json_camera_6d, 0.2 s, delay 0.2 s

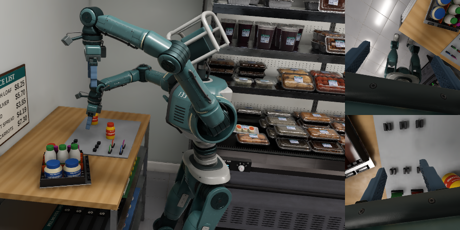R -431 48 1823, -28 91 32, -9 -35 93, 60. L -278 -125 1225, -7 93 35, -28 -36 89, 110. Base. Camera 850, 7 -93 -35
{"right": {"position": [-0.431, 0.048, 1.823], "rotation": [-0.957, -0.229, -0.180, -0.090, -0.353, 0.931], "gripper": 0.060}, "left": {"position": [-0.278, -0.125, 1.225], "rotation": [-0.957, 0.032, -0.289, -0.281, -0.356, 0.891], "gripper": 0.110}, "base": [0.000, 0.000, 0.000]}

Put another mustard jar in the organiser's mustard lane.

{"right": {"position": [-0.370, 0.024, 1.903], "rotation": [-0.963, -0.254, -0.093, 0.002, -0.349, 0.937], "gripper": 0.060}, "left": {"position": [-0.278, -0.125, 1.225], "rotation": [-0.957, 0.031, -0.289, -0.281, -0.355, 0.892], "gripper": 0.110}, "base": [0.000, 0.000, 0.000]}
